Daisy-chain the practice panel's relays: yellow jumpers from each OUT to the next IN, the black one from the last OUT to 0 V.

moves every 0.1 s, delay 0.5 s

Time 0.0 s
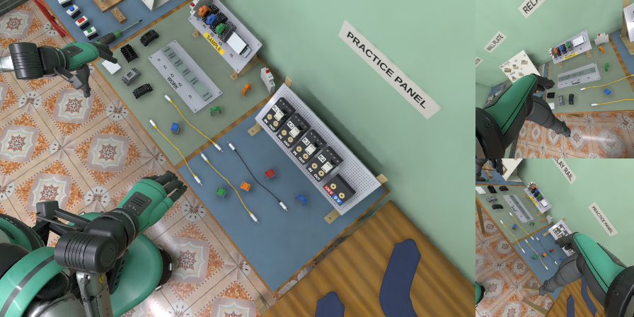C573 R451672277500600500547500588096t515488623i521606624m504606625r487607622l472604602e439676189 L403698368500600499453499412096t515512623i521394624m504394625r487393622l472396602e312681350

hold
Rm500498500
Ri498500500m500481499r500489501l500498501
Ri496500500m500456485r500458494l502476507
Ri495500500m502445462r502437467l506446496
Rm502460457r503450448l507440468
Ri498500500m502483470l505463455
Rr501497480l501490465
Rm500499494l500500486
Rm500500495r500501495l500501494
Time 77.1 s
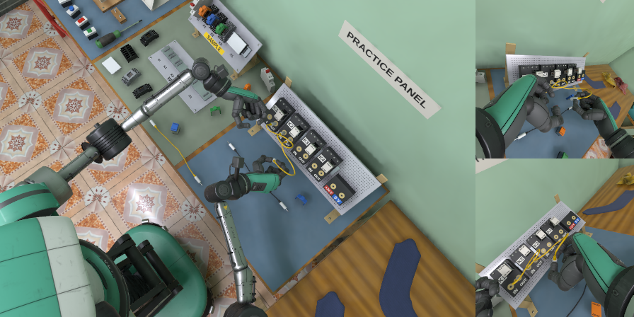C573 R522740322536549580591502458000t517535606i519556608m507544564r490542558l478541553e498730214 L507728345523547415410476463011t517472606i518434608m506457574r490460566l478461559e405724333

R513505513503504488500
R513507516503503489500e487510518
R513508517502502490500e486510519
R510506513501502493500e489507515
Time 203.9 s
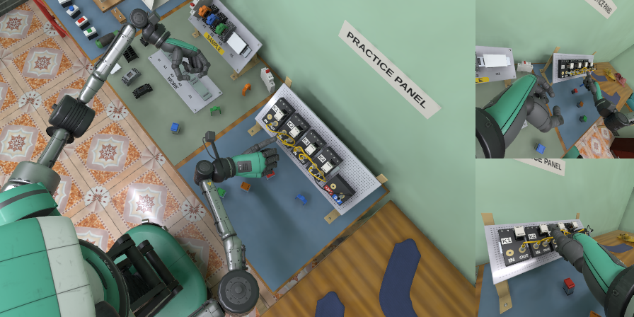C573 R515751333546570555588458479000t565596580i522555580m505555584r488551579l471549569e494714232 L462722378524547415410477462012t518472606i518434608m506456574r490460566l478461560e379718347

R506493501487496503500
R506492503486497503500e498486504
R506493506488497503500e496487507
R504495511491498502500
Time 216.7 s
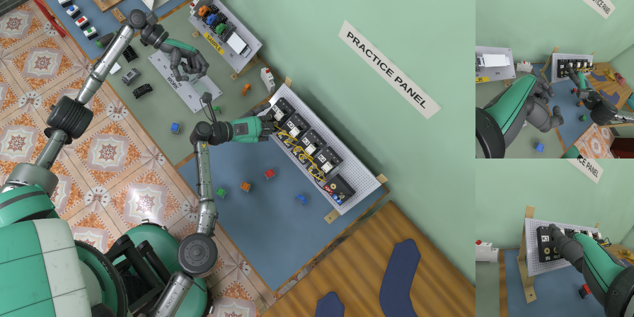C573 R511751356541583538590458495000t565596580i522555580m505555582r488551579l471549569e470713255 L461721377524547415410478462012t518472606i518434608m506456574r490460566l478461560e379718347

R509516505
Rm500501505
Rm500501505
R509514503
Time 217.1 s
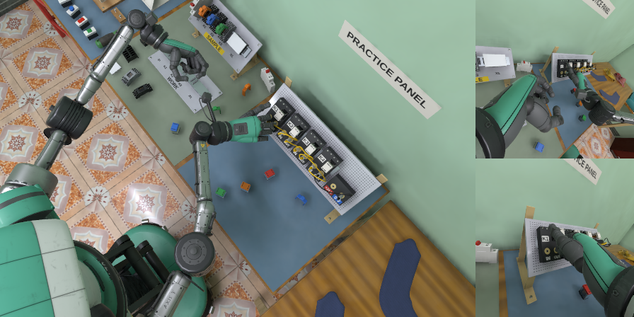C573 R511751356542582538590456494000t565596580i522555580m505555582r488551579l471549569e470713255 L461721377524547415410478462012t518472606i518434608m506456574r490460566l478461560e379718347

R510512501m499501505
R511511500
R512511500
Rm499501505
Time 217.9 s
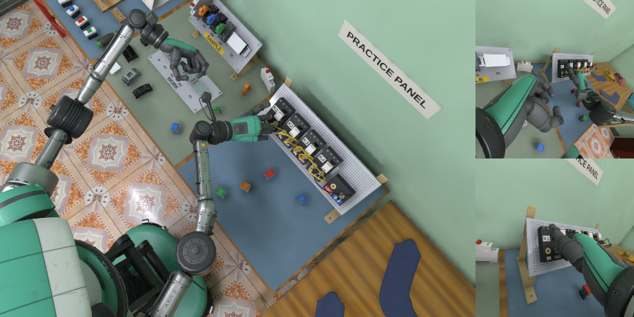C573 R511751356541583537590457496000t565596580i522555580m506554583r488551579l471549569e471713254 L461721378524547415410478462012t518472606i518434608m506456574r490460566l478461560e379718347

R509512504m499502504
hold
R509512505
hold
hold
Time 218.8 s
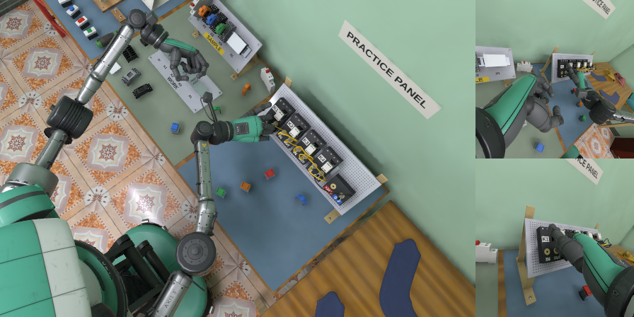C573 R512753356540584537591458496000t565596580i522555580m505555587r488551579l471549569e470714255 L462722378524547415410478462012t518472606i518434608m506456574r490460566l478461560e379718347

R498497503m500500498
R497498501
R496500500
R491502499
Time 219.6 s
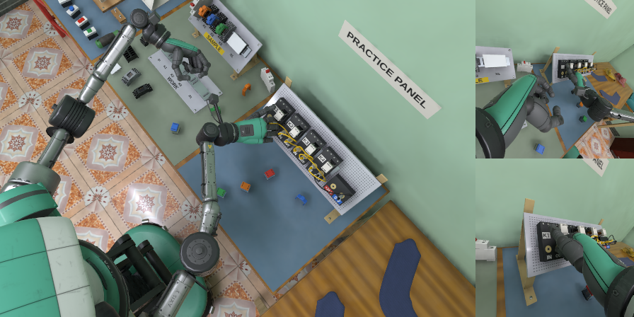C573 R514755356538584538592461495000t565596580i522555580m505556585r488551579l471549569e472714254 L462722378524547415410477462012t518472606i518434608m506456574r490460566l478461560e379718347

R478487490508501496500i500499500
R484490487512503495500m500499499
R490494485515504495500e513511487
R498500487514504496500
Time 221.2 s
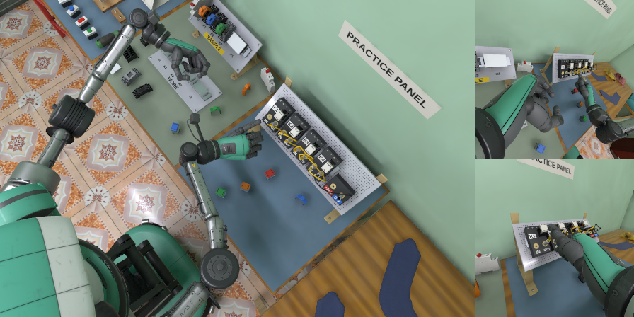C573 R504752347546569555588458479000t565596580i522554580m505555584r488551579l471549569e483719244 L462722378524547415410477462012t518472606i518434608m506456574r490460566l478461560e379718347

R505494510491498502500
R503495516495499501500
R504499516
R504502514
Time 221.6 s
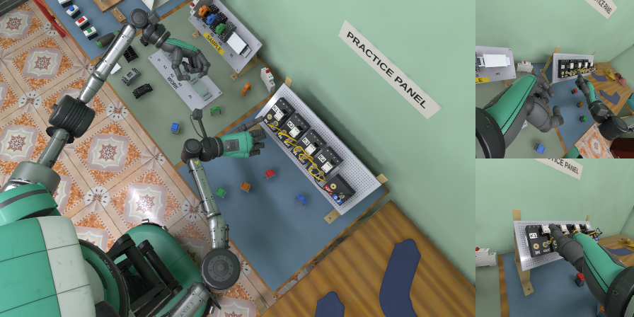C573 R506750347542579546590459489000t565596580i522554580m505555584r488551579l471549569e483715245 L462722378524547415410477462012t518472606i518434608m506456574r490460566l478461560e379718347

R505506510
R506507506
R506508504
R505508503m500500499
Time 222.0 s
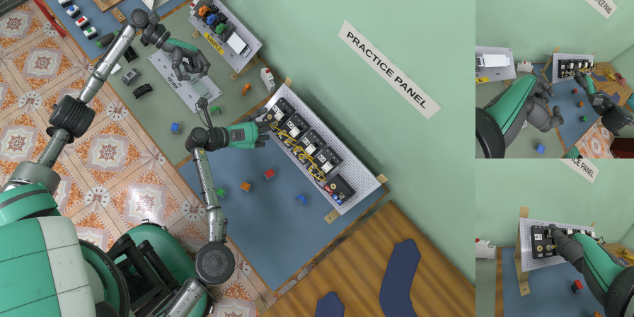C573 R508748352538585537592460496000t565596580i522554580m505555584r488551579l471549569e477713251 L462722378524547415410477462012t518472606i518434608m506456574r490460566l478461560e379718347

R504508502
R504507501
R504507501500500501500
R504508501
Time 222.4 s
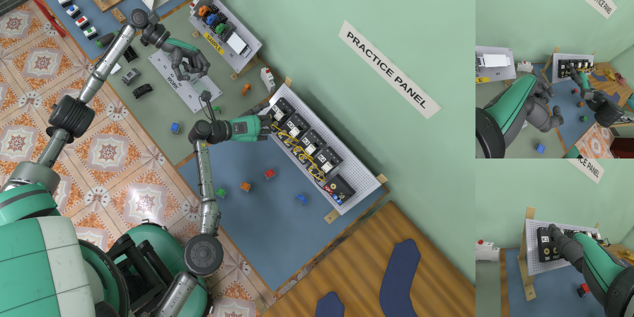C573 R510750356539584537591460496000t565596580i522554580m505555584r488551579l471549569e472714254 L462722378524547415410477462012t518472606i518434608m506456574r490460566l478461560e379718347

R504508501m501499501
R504508501
hold
Rm500499501
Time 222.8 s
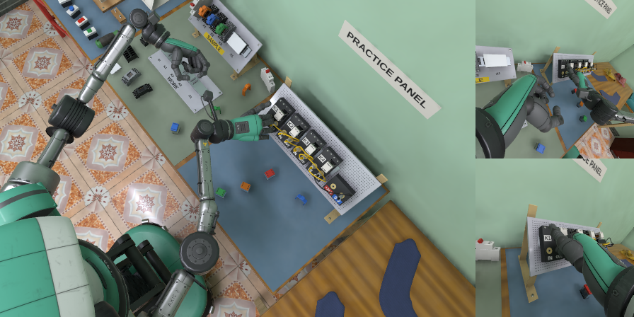C573 R511752357539584537591459496000t565596580i522554580m505555583r488551579l471549569e470715255 L462722378524547415410477462012t518472606i518434608m506456574r490460566l478461560e379718347

hold
hold
R505509498
R506511499m500498501
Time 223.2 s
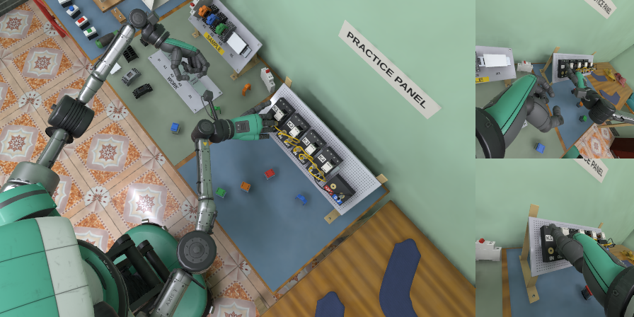C573 R511752359539584537591459498000t565596580i522554580m505556583r488551579l471549569e469715256 L462722379524547415410477462012t518472606i518434608m506456574r490460566l478461560e379718347

R507513499
R508514500
hold
Rm500499502
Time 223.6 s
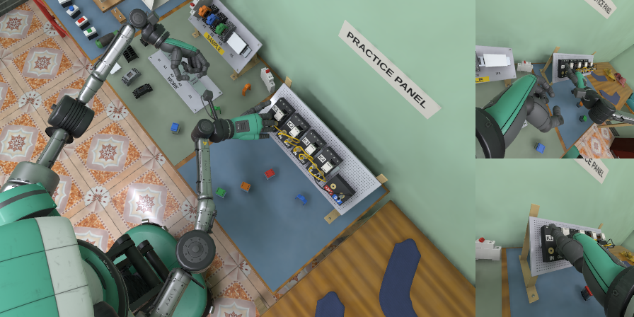C573 R511752358539584537591459498000t565596580i522554580m505555583r488551579l471549569e469715256 L462722378524547415410478462012t518472606i518434608m506456574r490460566l478461560e379718347

hold
hold
hold
R504506498
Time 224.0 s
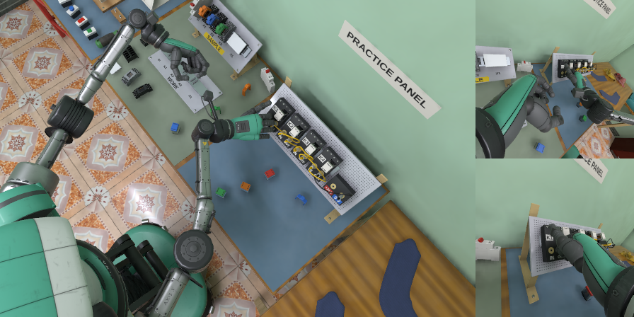C573 R512753358540584537591458497000t565596580i522554580m505555583r488551579l471549569e467715256 L462722378524547415410478462012t518472606i518434608m506456574r490460566l478461560e379718347

R502502498
R501499497
R499496495
R499496494m500501500e509495495
R501498495
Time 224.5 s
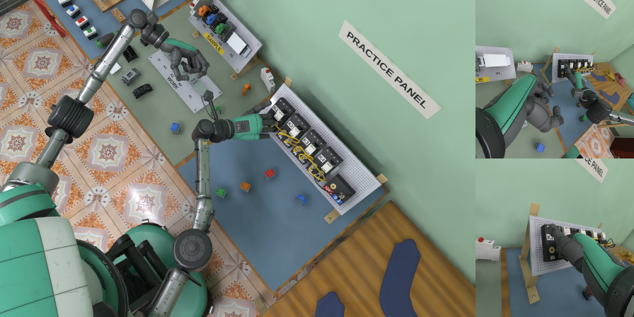C573 R512753358540584537591458497000t565596580i522554580m505554584r488551579l471549569e468715256 L462722378524547415410478462012t518472606i518434608m506456574r490460566l478461560e379718347

R502499495
Rm501501499
hold
hold
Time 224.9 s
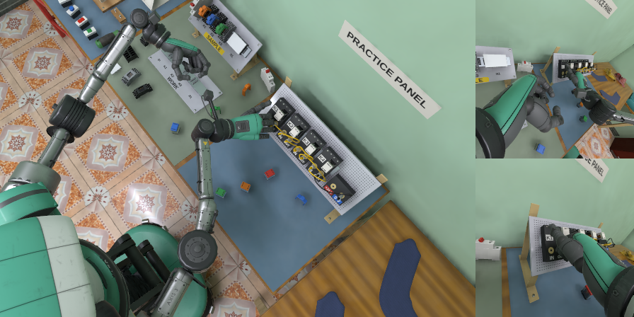C573 R511752358538585537591460497000t565596580i522554580m505554585r488551579l471549569e471714255 L462722379524547415410477462012t518472606i518434608m506456574r490460566l478461560e379718347

hold
R502503499
R502504499
R503505500m500500501
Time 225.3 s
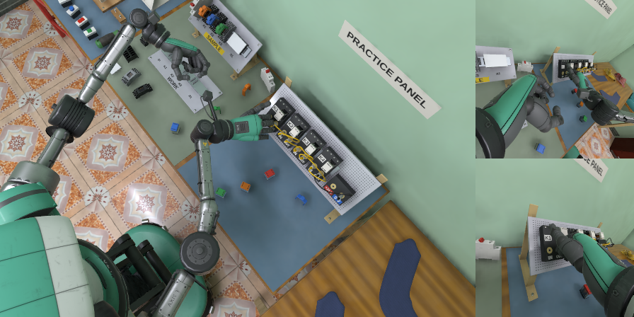C573 R510751357538585537592460497000t565596580i522554580m505555584r488551579l471549569e471713254 L462722379524547415410477462012t518472606i518434608m506456574r490460566l478461560e379718347

R504506500
R503506501
R502505502
R501505502
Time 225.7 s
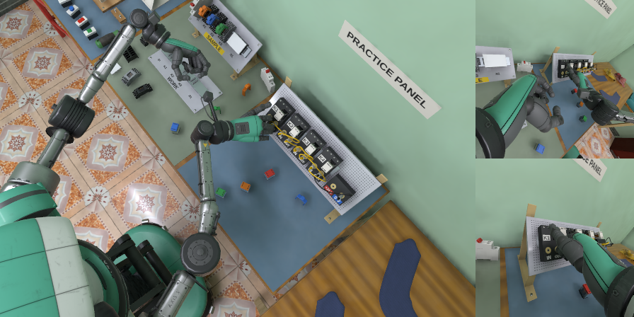C573 R511752356539585537592460496000t565596580i522554580m506555583r488551579l471549569e472714254 L462722378524547415410477462012t518472606i518434608m506456574r490460566l478461560e379718347

R502505502
R503505502
R503504501
R501503501
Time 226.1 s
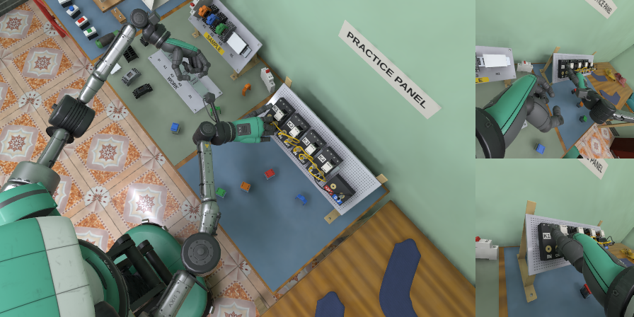C573 R512754356538585537592460496000t565596580i522554580m505555584r488551579l471549569e471715254 L462722378524547415410477462012t518472606i518434608m506456574r490460566l478461560e379718347

hold
Ri500500499
hold
hold
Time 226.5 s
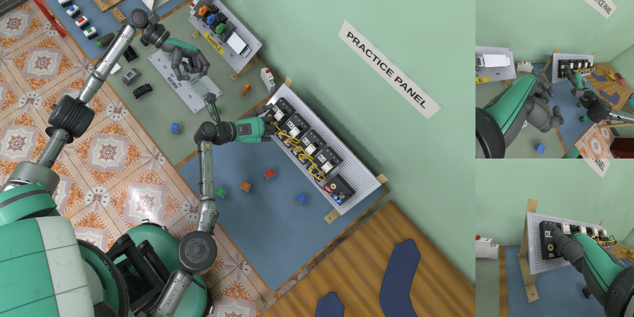C573 R513756357538585537592460496000t565596580i522554580m505555584r488551579l471549569e469716255 L462722378524547415410477462012t518472606i518434608m506456574r490460566l478461560e379718347

R498501500
R495501499
R491500497
R488498496i500500501
R487494495
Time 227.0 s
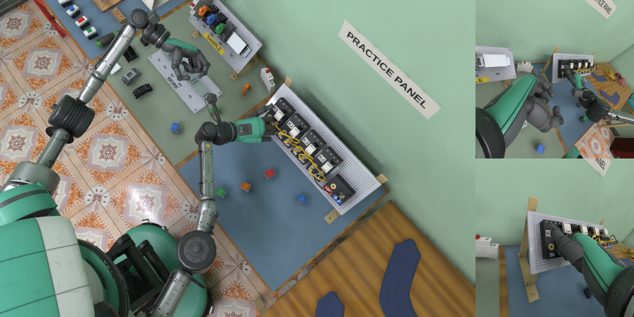C573 R513756357538585537592460496000t565596580i522555580m505555584r488551579l471549569e469716255 L462722378524547415410477462012t518472606i518434608m506456574r490460566l478461560e379718347

R487491495
R488491495
R492492496
R496495498
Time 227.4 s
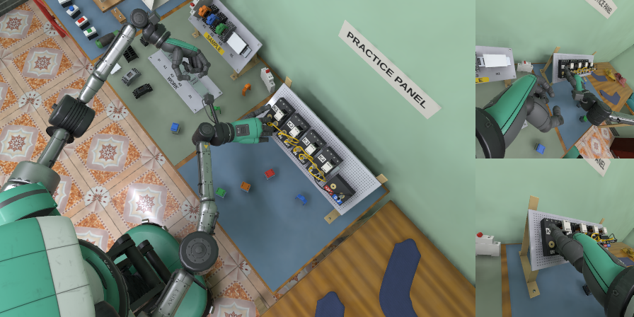C573 R510757357538585537592461496000t565596580i522555580m505555584r488551579l471549569e471716254 L462722379524547415410477462012t518472606i518434608m506456574r490460566l478461560e379718347

Rr499500500
hold
Rm501500500r499500500
Rr498501500
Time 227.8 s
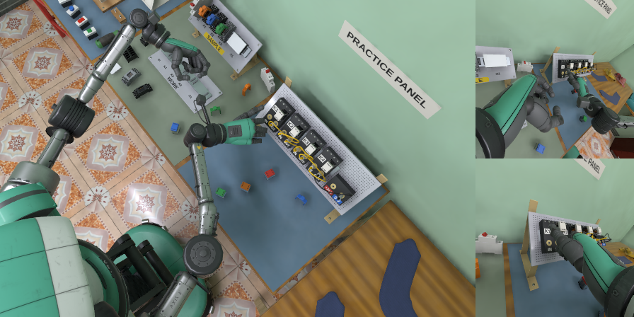C573 R505753354538585537592460496000t565596580i522555580m505555584r488551579l471549569e473715253 L462722378524547415410477462012t518472606i518434608m506456574r490460566l478461560e379718347

Rm502500500r498501500
hold
Rm502500500r497501501
hold
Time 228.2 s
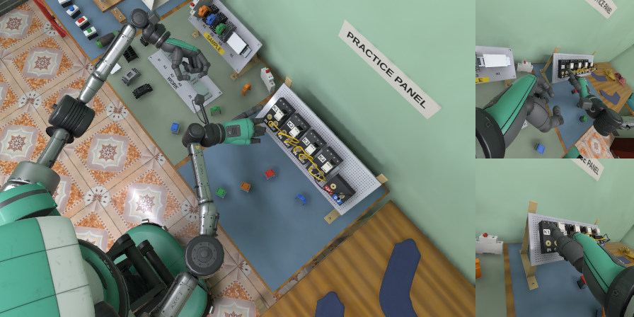C573 R504753354538585537592460496000t565596580i522555580m506554583r488550578l471549569e473715253 L462722378524547415410477462012t518472606i518434608m506456574r490460566l478461560e379718347

Rm503500500r497501501
Rr497501501
Ri500502505m503507506r498501504l500501504
Ri500505508m505508510r495508510l500503506
Ri500504508m505506508r495508510l500503506
Rm506502505r494505507l500502504
Ri501501501l500501502
Rl499501501
Ri501500500r497498499
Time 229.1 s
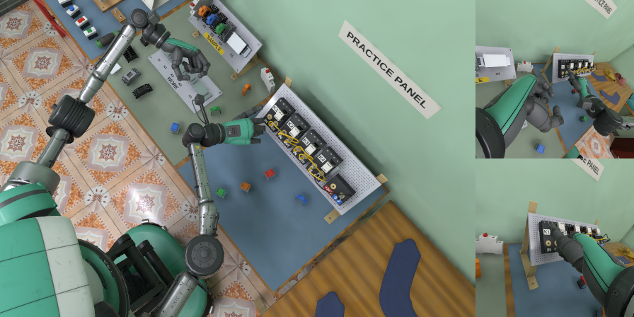C573 R504753354538585537592460496000t565596580i522557585m506559589r488551582l471550573e473715253 L462722378524547415410477462012t518472606i518434608m506456574r490460566l478461560e379718347

Rm504498499
Rm503498499r498498499
Ri499497494m501496494r500496495l501498495
Ri499499499m501499499r500500499l501500499
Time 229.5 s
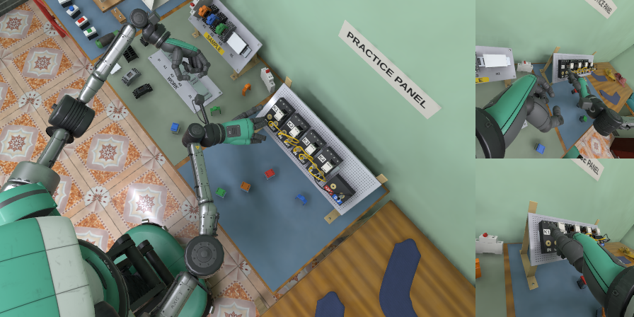C573 R504753354538585537592460496000t565596580i523559589m508562595r485558590l470551576e473715253 L462722378524547415410477462012t518472606i518434608m506456574r490460566l478461560e379718347

Rt499500500i499499498m500499498r500499498l500499499
Rt497501500i500499498m500498498r500499498l500499499
Rt496502500i500498497
Rt495502499i499498496m500497496r500498497
Rt496502499i499498497m500498496r500498497l500499498
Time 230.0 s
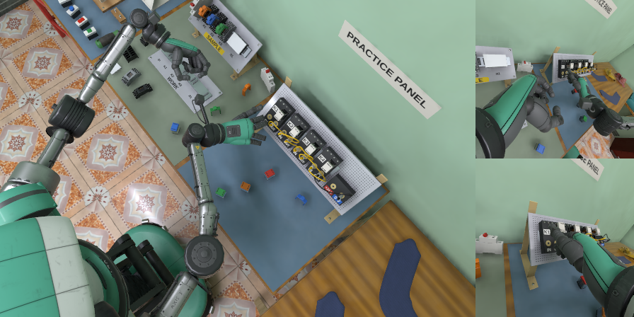C573 R504753354538585537592460496000t565596580i523557586m507561592r486557587l470551574e473715253 L462722378524547415410477462012t518472606i518434608m506456574r490460566l478461560e379718347

Rt497501499i500499497m500498497
Rt497501499i500499497m499499497r500499498
Rt497501499i500499498m500498498l500500499
Rt497501499i501499498m500498498
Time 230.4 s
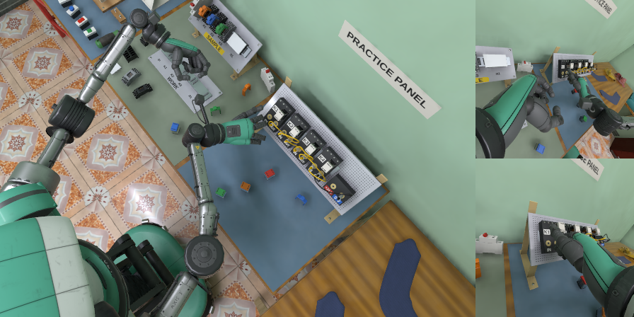C573 R504753354538585537592460496000t561597580i523556584m506559590r486556585l471550573e473715253 L462722378524547415410477462012t518472606i518434608m506456574r490460566l478461560e379718347

Rt507497501i500501501m500498498r500497497l500500498
Rt509496502
Rm500499499r499497497
hold
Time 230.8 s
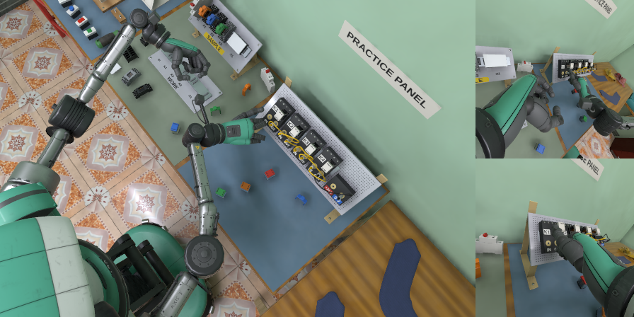C573 R504753354538585537592460496000t556599578i522554579m505558586r487555583l471549571e473715253 L462722378524547415410477462012t518472606i518434608m506456574r490460566l478461560e379718347

hold
R503497500r499500500
R507494502m501500500
R510494503
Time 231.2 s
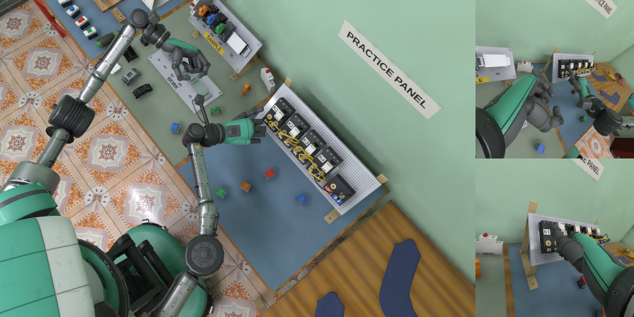C573 R504753354538585537592460496000t562596579i522554580m505555584r487552580l471549569e473715253 L462722378524547415410477462012t518472606i518434608m506456574r490460566l478461560e379718347

R510495503m502500500r498501501
R510498503
R508502503
R505504502r498503502
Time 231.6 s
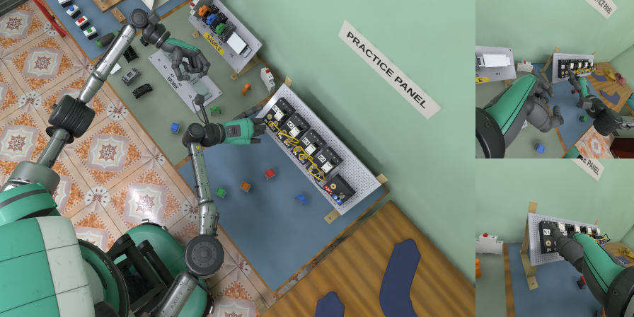C573 R505752355538585537592460496000t564596580i522555580m505555584r487551579l471549569e473715253 L462722378524547415410477462012t518472606i518434608m506456574r490460566l478461560e379718347

R504504502
R504505502
R504506503r499503502
R505507503m501500500
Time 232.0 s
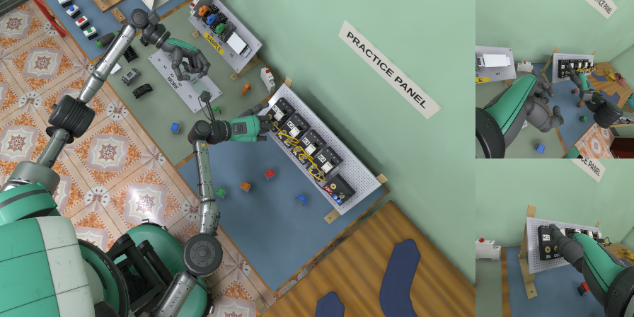C573 R510751356538585537592461496000t564596580i522555580m505556585r487548577l471549569e472714254 L462722378524547415410477462012t518472606i518434608m506456574r490460566l478461560e379718347

R505508503r500503502
R505508502
Rm500499500
Rr500503502
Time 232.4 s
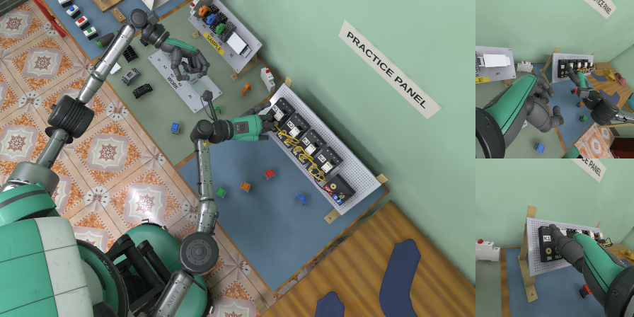C573 R511751357539584537591459496000t564596580i522555580m505555584r487547577l471549569e470714255 L462722378524547415410478462012t518472606i518434608m506456574r490460566l478461560e379718347

hold
Rm499499501r501503502
Rr501503502
R501503502
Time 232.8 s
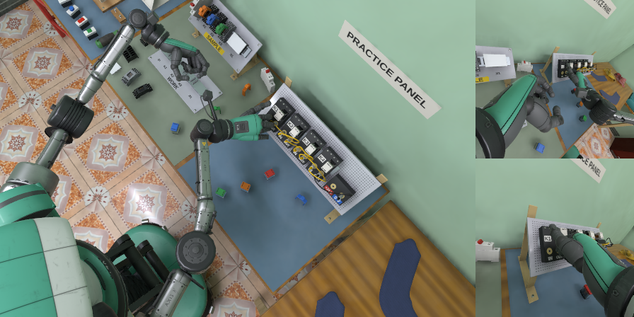C573 R511751357540584537591459496000t564596580i522555580m505556583r487547577l471549569e469715255 L462722378524547415410478462012t518472606i518434608m506456574r490460566l478461560e379718347

R498500500m500500503
R495494494e516494491
R491490487501499501500
R489493480505501499500m500501500
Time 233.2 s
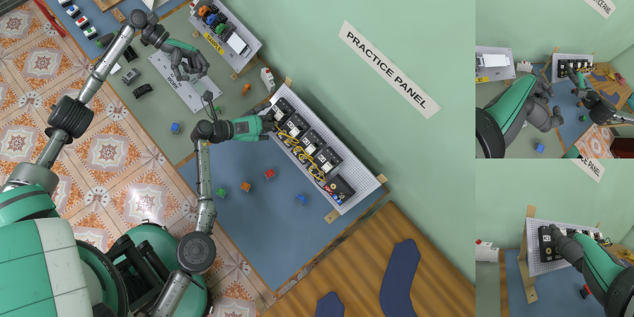C573 R511751356540584537591459495000t564596580i522555580m505554582r487550578l471549569e469715255 L462722378524547415410478462012t518472606i518434608m506456574r490460566l478461560e379718347

R489499474510502498500
R489504471513503498500m500501499
R489504472514504497500i501500500
R490504476512503497500m499500500
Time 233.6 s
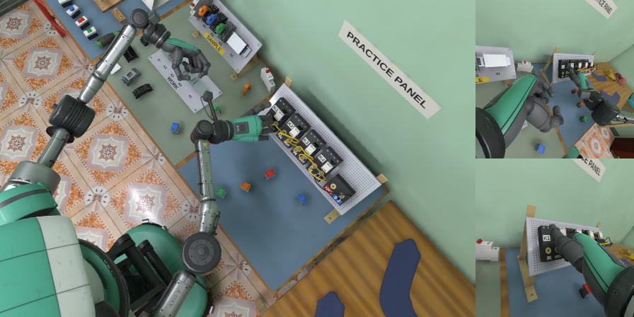C573 R510750355539584537592460496000t564596580i522555580m504554585r488551579l471549569e475713252 L462722379524547415410477462012t518472606i518434608m506456574r490460566l478461560e379718347

R492503481509502498500i502500500e510505487
R496502488505502499500m498501500
R499500496i502500500m498501500
Rm498501500
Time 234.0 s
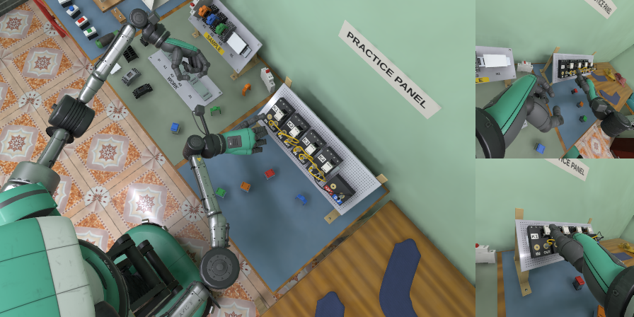C573 R505749345543576548590458486000t564596580i522555580m504555584r488551579l471549569e486717242 L462722378524547415410477462012t518472606i518434608m506456574r490460566l478461560e379718347

Ri502500500
R499500499i504504506m498506506r500503505l500501504 Lt499503500i499498500
R498497495i506512516m495513518r500511517l500505513 L498498498t499508501i499492500
R498495489i506522522m495529527r499524525l498515520 L496497496t498514503i498487501
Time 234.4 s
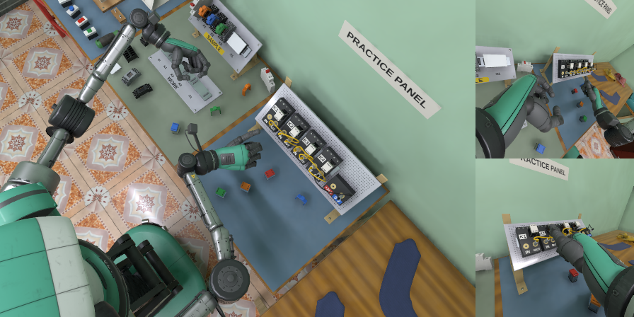C573 R503750338546569555588458479000t564596580i523553580m504553583r488551579l471549569e488719238 L462722378524547415410477462012t518472606i518434608m506456574r490460566l478461560e379718347

R496490480i504518517m494521518r498522519l498514514 L492496493t497516509i498486508
R493487473i499514508m497512508l498510507 L490494491t498511508i499490508
R492485470i498508503m498507502r500507502l499508503e515493481 L488493490i500495505
R492486471i498505501e514492482 L489494491t499501501i500498501
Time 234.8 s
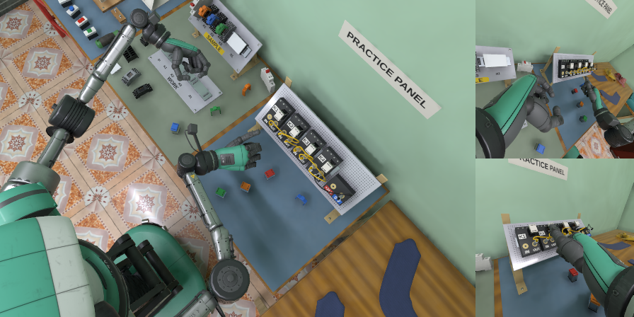C573 R502750338546569555588458479000t564596580i523556584m505556587r488553582l471549571e489719238 L462722378524547415410477462014t517473606i517433608m506456574r490460566l478461560e378718347

R494490477i498502501 L492496493
R497493486 L495497496t501500500
R499496494i498500500 L497498498
R500499498
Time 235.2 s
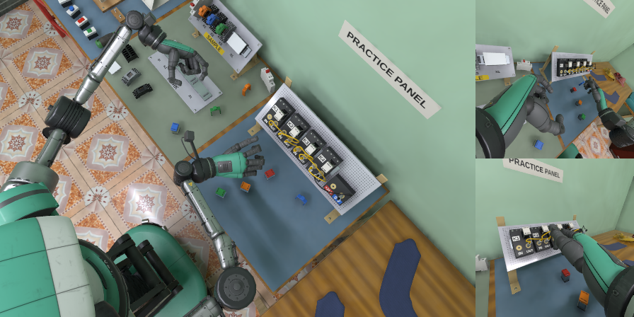C573 R500746329546569555588458479000t564596580i528577604m498580610r486575605l469564589e494717231 L459720375524547415410477462039t515490615i515417616m506456574r490460566l478461560e372721348

Rr501500500
Ri499500500
hold
hold
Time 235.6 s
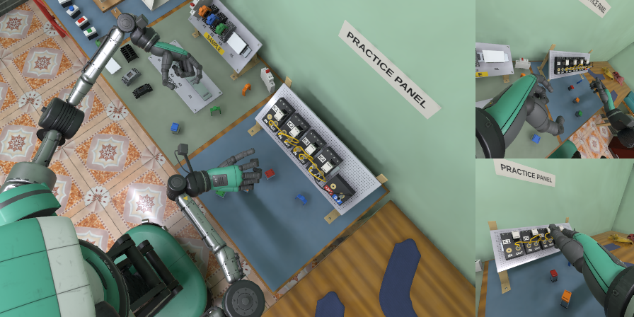C573 R498742320547569555588458479000t564596580i526580605m498584611r486578606l468569591e497716226 L456718373524547415410477462039t515490615i515416616m506456574r490460566l478461560e369723348

hold
hold
hold
hold
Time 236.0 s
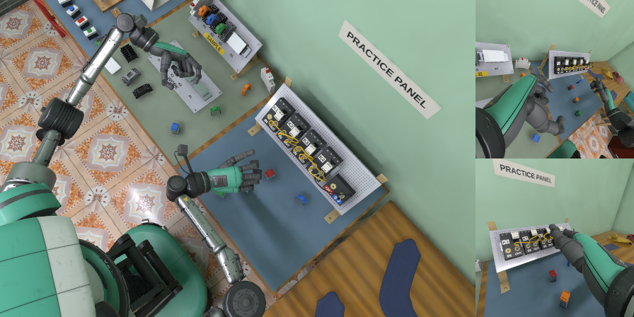C573 R498742320547569555588458479000t564596580i524580605m498584611r486578606l468569591e497716226 L455718373524547415410477462040t515491616i515416616m506456574r490460566l478461560e369723348

hold
hold
hold
hold
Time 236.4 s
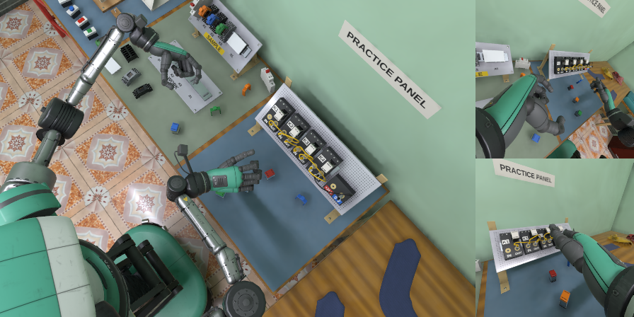C573 R498742320547569555588458479000t564596580i524580605m498584611r486578606l468569591e497716226 L455718373524547415410477462040t515491616i515416616m506456574r490460566l478461560e369723348

hold
hold
hold
hold
Ri499500500
done
